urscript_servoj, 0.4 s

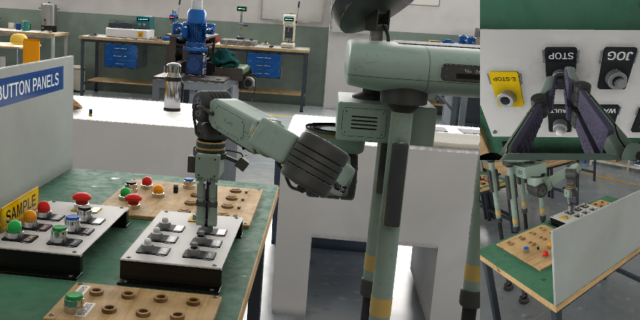R joints -89 102 65 141 63 95 124, 491 71 71, 0 -1 -100, 0 100 -1, 11. Torso joints 618. Base. Camera 253 1642 532, 11 -97 -20, -99 -12 6
servoj([-1.5576, 1.7855, 1.1339, 2.4529, 1.0925, 1.6643, 2.1719])
rq_move(231)
set_torso([0.618])
set_base([0.000, 0.000, 0.0000])

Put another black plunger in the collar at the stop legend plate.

servoj([-1.5577, 1.7845, 1.1361, 2.4544, 1.0949, 1.6636, 2.1716])
rq_move(199)
set_base([0.000, 0.000, 0.0001])
